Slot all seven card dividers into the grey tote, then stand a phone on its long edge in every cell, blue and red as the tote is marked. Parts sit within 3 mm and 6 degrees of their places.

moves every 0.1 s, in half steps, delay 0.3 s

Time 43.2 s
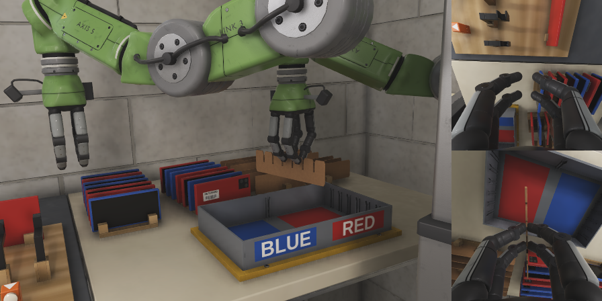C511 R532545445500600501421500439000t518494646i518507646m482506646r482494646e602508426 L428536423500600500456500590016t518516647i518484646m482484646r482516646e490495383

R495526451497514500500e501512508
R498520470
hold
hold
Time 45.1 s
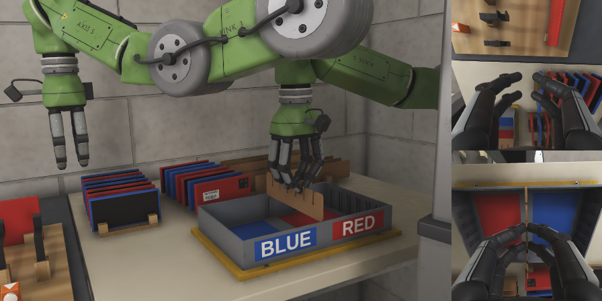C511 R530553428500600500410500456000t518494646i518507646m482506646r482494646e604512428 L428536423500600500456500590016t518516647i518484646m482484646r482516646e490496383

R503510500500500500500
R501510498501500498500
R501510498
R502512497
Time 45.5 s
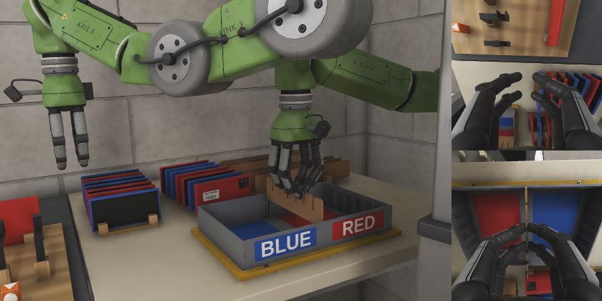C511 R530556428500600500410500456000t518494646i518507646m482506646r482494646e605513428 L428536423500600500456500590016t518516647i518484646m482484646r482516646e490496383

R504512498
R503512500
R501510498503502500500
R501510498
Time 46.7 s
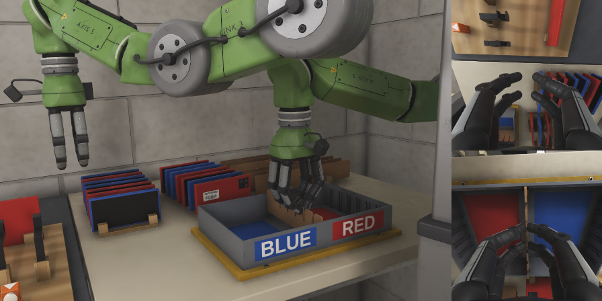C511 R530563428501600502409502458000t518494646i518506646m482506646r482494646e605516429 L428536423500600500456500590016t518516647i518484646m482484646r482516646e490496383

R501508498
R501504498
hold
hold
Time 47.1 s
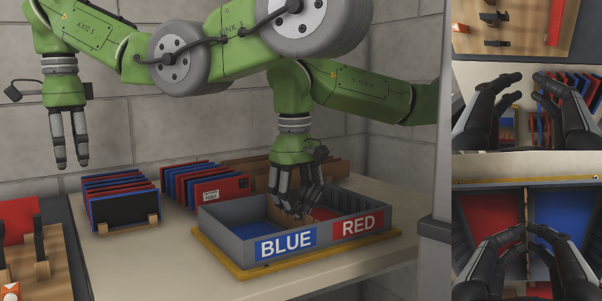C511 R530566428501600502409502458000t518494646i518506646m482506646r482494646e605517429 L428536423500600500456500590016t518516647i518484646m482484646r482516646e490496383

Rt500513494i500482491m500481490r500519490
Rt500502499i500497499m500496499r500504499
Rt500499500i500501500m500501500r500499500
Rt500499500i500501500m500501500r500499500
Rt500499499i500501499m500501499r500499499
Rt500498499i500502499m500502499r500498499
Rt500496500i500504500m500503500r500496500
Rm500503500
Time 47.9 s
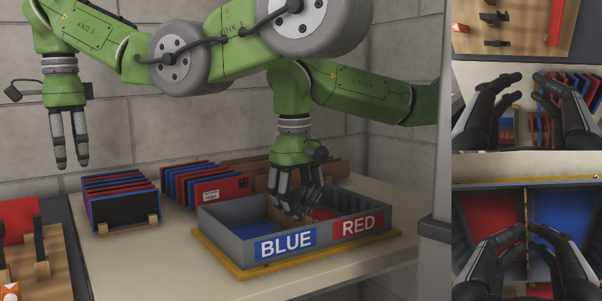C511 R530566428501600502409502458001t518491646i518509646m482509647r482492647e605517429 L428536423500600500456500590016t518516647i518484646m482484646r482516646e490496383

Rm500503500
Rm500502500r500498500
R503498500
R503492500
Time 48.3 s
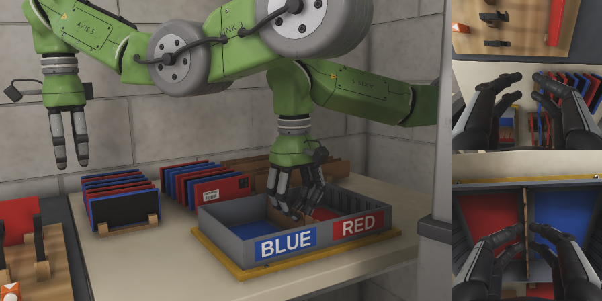C511 R530566428501600502409502458008t518488646i518512646m482512646r482488646e605517429 L428536423500600500456500590016t518516647i518484646m482484646r482516646e490496383

R501482498t500499500
R501470498
R503464510
R501462534500496500500
R499468560498488499500
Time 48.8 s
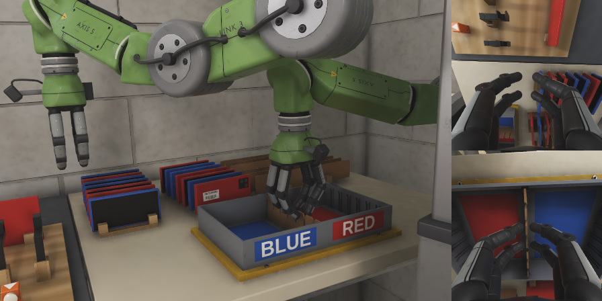C511 R530564428501600502409502458009t518487646i518512646m482513646r482487646e605516429 L428536423500600500456500590016t518516647i518484646m482484646r482516646e490496383

R500482581500476497500
R501494590501468498500
R500500591502464501500
R500500588502462501500
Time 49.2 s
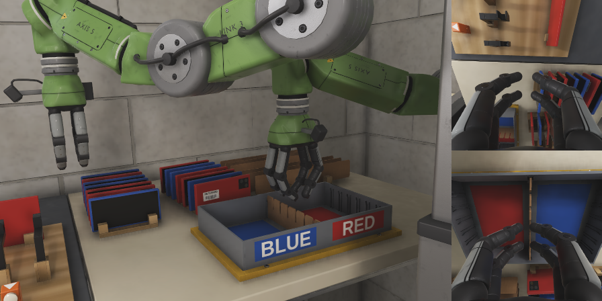C511 R530556437501600501412501453010t518487646i518512646m482513646r482487646e603513427 L428536423500600500456500590016t518516647i518484646m482484646r482516646e490496383

R501500587502462501500
R501500587503462500500
R498498587501462498500
R498498587501462498500
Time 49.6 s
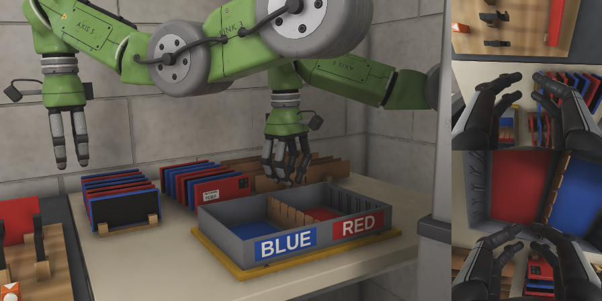C511 R529556454501600500425501434010t518487646i518512646m482513646r482487646e599511426 L428536423500600500456500590016t518516647i518484646m482484646r482516646e490496383

R498500587502464501500
R501500587502464501500
R501498587502462501500
R500498588503462500500e464484543
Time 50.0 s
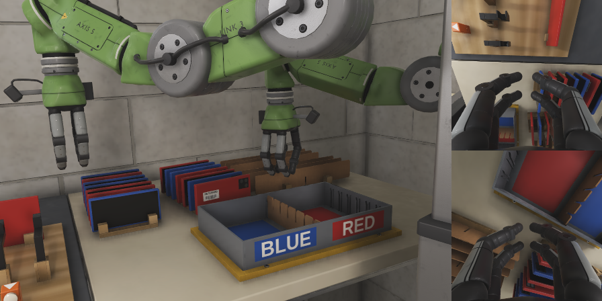C511 R529556474501600500448501414010t518487646i518512646m482513646r482487646e589509431 L428536423500600500456500590016t518516647i518484646m482484646r482516646e490496383

R498500587503462500500e463482547
R498500587502462501500e465484551
R498500587502462501500e467486556
R498498587502462501500e468484558
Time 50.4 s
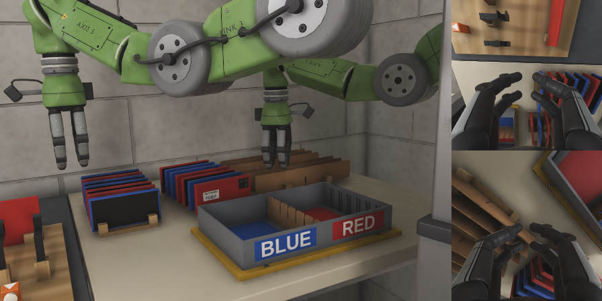C511 R529556493501600500473500404010t518487646i518512646m482513646r482487646e581506440 L428536423500600500456500590016t518516647i518484646m482484646r482516646e490495383

R500498586502462501500e468482561
R500498586502464501500e471480564
R498498587503464500500e471478566
R498498587503462500500e472472569
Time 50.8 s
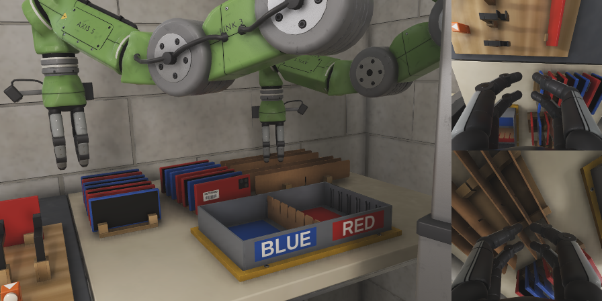C511 R528557511500600499500499400010t518487646i518512646m482513646r482487646e574502453 L428536423500600500456500590016t518516647i518484646m482484646r482516646e491495383

R498500587502462501500
R498504587502466501500
R498506584502472501500
R498506574502480501500
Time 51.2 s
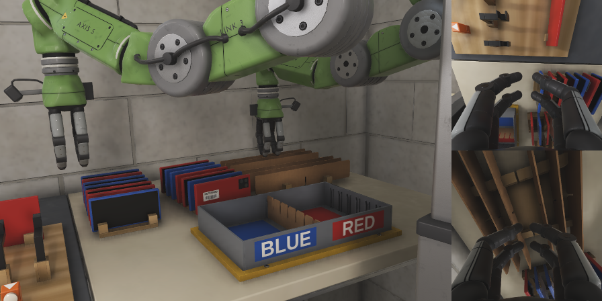C511 R528557530501600499527499404010t518487646i518512646m482513646r482487646e569496467 L428536423500600500456500590016t518516647i518484646m482484646r482516646e491495383

R498504554
R499502534504496501500
R499500514
R500498503502500501500
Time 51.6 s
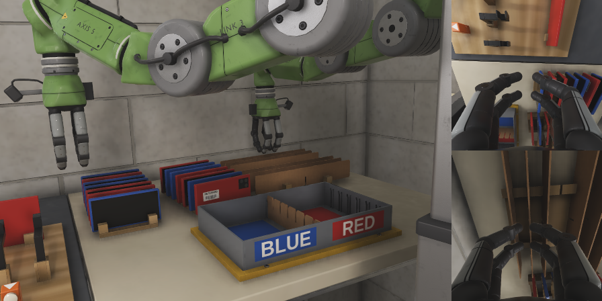C511 R527558545501600499543498410010t518487646i518512646m482513646r482487646e565491478 L428536423500600500456500590016t518516647i518484646m482484646r482516646e491495383

hold
hold
hold
hold
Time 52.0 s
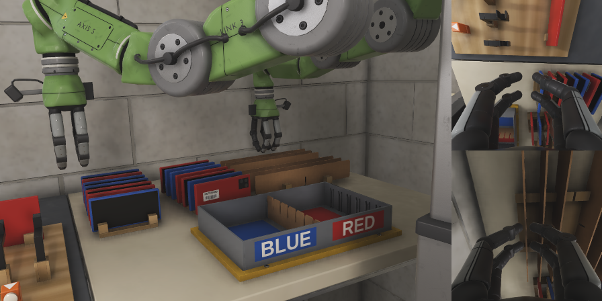C511 R527558550500600499544499410010t518487646i518512646m482513646r482487646e564489482 L429536423500600500456500590016t518516647i518484646m482484646r482516646e491495383

R497502498
R494506498502498501500
R495510496
R500514497
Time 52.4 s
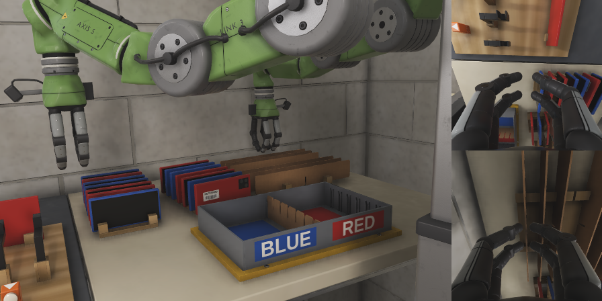C511 R527559550500600500544500410010t518487646i518512646m482513646r482487646e564489482 L428536423500600500456500590016t518516647i518484646m482484646r482516646e491495383

R502518497
R501518498
R501514498
R501508498
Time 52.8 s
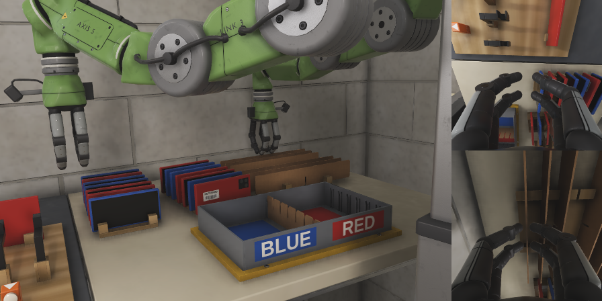C511 R526561550500600500545500411010t518487646i518512646m482513646r482487646e563490482 L428536423500600500456500590016t518516647i518484646m482484646r482516646e491495383

hold
hold
hold
Rt500504500i500497500m500496500r500504500
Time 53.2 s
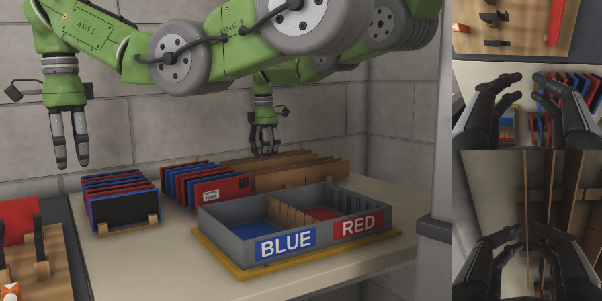C511 R526564550500600500545500411010t518487646i518512646m482513646r482487646e563491482 L428536423500600500456500590016t518516647i518484646m482484646r482516646e491495383

hold
Rt500504500i500496500m500495500r500504500
Rt500504500i500496500m500495500r500505500
Rt500504500m500495500
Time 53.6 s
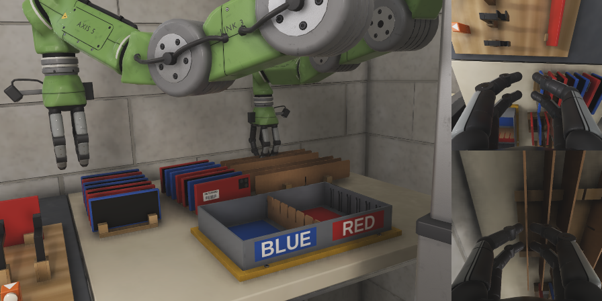C511 R526564550500600500545500411007t518489646i518511646m482511646r482488646e563491482 L429536423500600500456500590016t518516647i518484646m482484646r482516646e491495383

Rt500499500i500499500m500500499r500502500
Rt500507496i500489495m500488494r500511494
Rt500515492i500478488m500477487r500523487
Rt500521488i500471482m500469481r500530481
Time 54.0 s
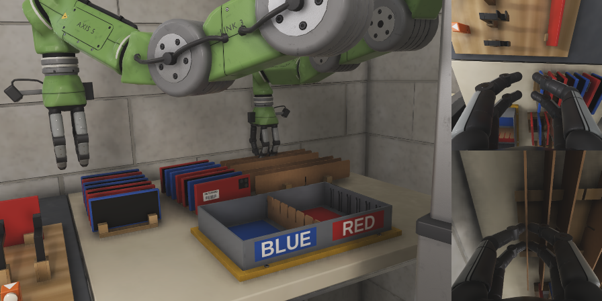C511 R526564550500600500545500411001t518492647i518509647m482508647r482492647e563491482 L428536423500600500456500590016t518516647i518484646m482484646r482516646e491495383

hold
hold
hold
R501490498
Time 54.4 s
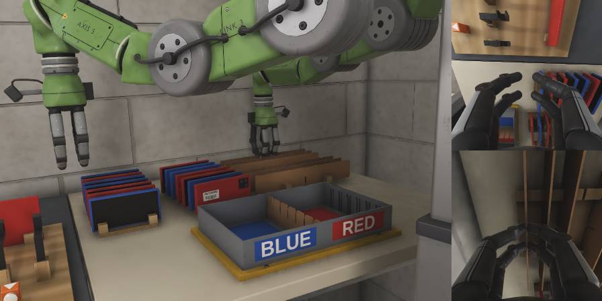C511 R526564550500600500545500411000t518494645i518506645m482506646r482493646e563491482 L428536423500600500456500590016t518516647i518484646m482484646r482516646e491495383

R501474498
R501448498
R502422497
R501416476
R500430442
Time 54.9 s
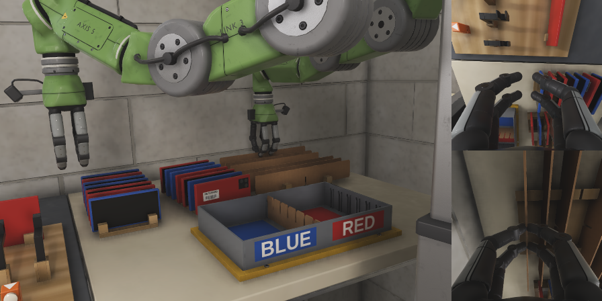C511 R526561550500600500545500411000t518494645i518506645m482506646r482494646e563490482 L428536423500600500456500590016t518516647i518484646m482484646r482516646e491495383

R497456409
R495478392
R495494385
R497500386497502498500
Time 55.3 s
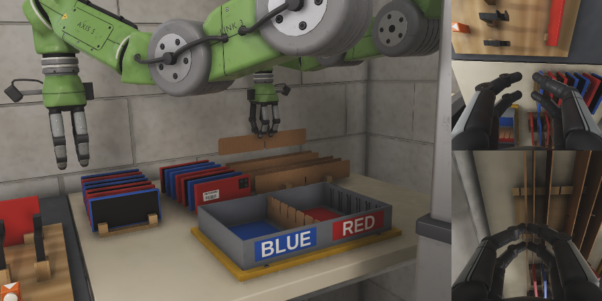C511 R526546543499600501545501411000t518494645i518506645m482506646r482493646e565488477 L428536424500600500456500590016t518516647i518484646m482484646r482516646e491495383

R496502388e525512426 Le499502502
R494502387e528508428 Le499504502
R495502385
R498502385
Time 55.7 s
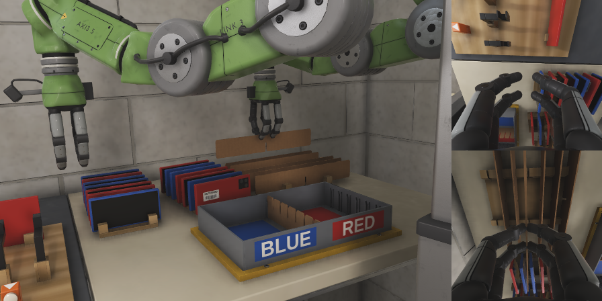C511 R525544519499600501544502410000t518494645i518506645m482506646r482493646e570493460 L428536423500600500456500590016t518516647i518484646m482484646r482516646e490495383

R497502386e532522442
R497502386
R495502385
R495500385
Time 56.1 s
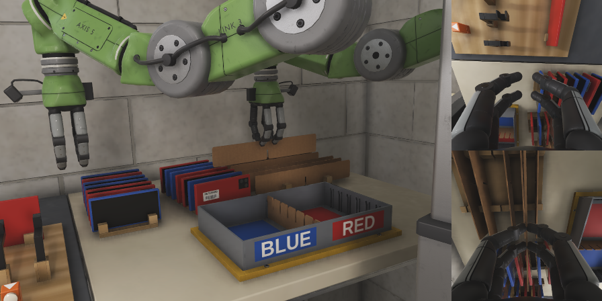C511 R523544493500600501544501410000t518494645i518506645m482506646r482493646e579497441 L428536423500600500456500590016t518516647i518484646m482484646r482516646e490496383

R497502386
R497504386497502500500
R498510392
R498520405
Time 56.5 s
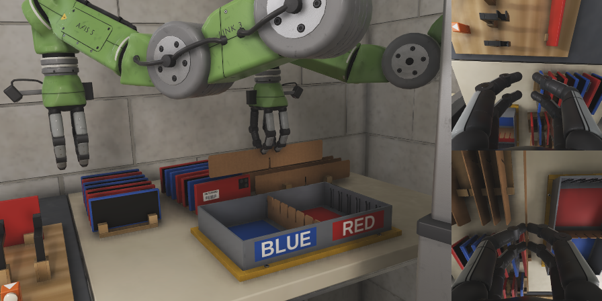C511 R522544473500600501544501410000t518494645i518506645m482506646r482493646e585499433 L428536423500600500456500590016t518516647i518484646m482484646r482516646e490496383

R499526426
R500528447e514510495
R500520470
R503510487
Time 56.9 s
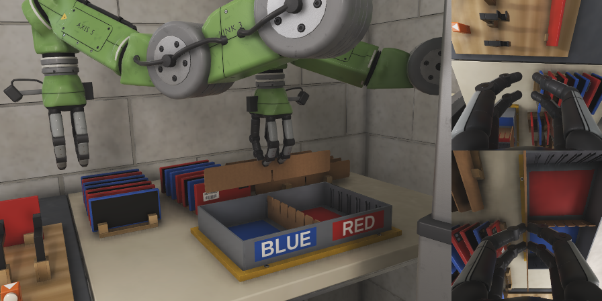C511 R522548450500600501543501410000t518494645i518506645m482506646r482493646e593503428 L428536423500600500456500590016t518516647i518484646m482484646r482516646e490496384

hold
hold
hold
hold
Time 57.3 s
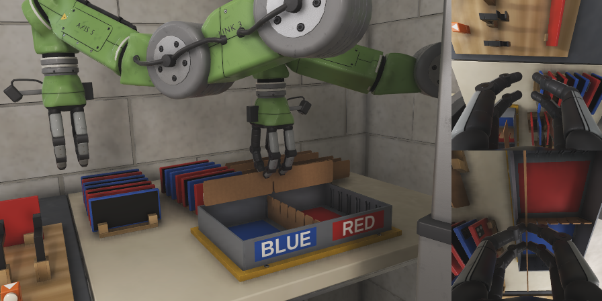C511 R521551446500600500543500410000t518494645i518506645m482506646r482493646e595504428 L428536423500600500456500590016t518516647i518484646m482484646r482516646e490496384

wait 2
R500502500
R500506500501498498500
R502508501
R502510501
R503510500
R503510500
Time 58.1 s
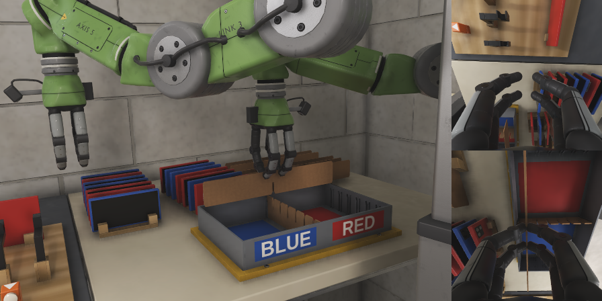C511 R521551446501600500544500410000t518494645i518506645m482506646r482493646e594504428 L428536423500600500456500590016t518516647i518484646m482484646r482516646e490496383

R501510498498500499500
R501512498
R503512500
R503512500
